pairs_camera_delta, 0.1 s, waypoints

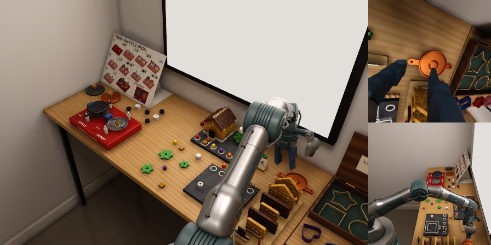R 449 180 1448, 20 88 43, 69 19 -70, 51. Base. Camera 1139, 0 -77 -63

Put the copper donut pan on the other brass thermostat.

position x=+2 y=+12 z=+11 rotation rx=+0.4 ry=-1.9 rz=-2.2 | base forward=+0 left=+0 turn_left=+0.0
